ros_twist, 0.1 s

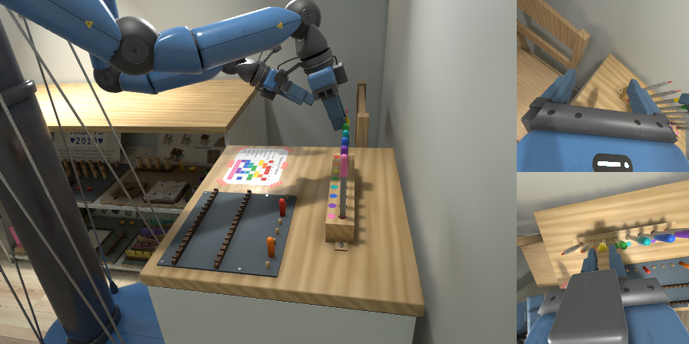R 652 100 970, 34 0 -94, 2 -100 0, 24. L 551 310 950, 82 18 -54, 38 -88 29, 94. Base. Camera 676 -674 1273, -24 85 -48, 97 22 -9

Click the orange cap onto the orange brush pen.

right_twist: {linear: {x: -0.105, y: -0.057, z: 0.030}, angular: {x: 0.00, y: 0.00, z: 0.00}}
right_gripper: {position: 0.024}
left_twist: {linear: {x: 0.000, y: 0.000, z: 0.000}, angular: {x: 0.00, y: 0.00, z: 0.00}}
left_gripper: {position: 0.094}
cmd_vel: {linear: {x: 0.000, y: 0.000}, angular: {z: 0.00}}
